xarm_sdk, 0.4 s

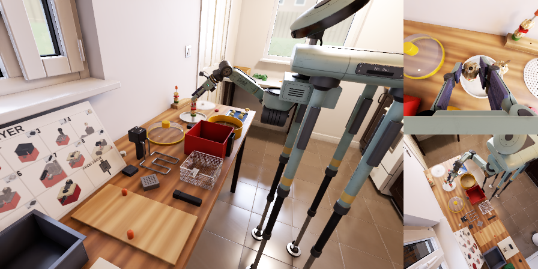R 692 -149 170, 66 13 -74, 18 -98 0, 36. Base. Camera 248 925 546, 29 -83 -48, -93 -37 7
arm.set_servo_cartesian([691.6, -149.3, 170.4, -179.8, -42.0, 10.4])
arm.set_gripper_position(258)
base.move(0.0, 0.0, 0.0)

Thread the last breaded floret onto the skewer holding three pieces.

arm.set_servo_cartesian([690.7, -149.8, 130.8, -179.8, -41.9, 10.4])
arm.set_gripper_position(248)
base.move(0.1, 0.0, 0.0)
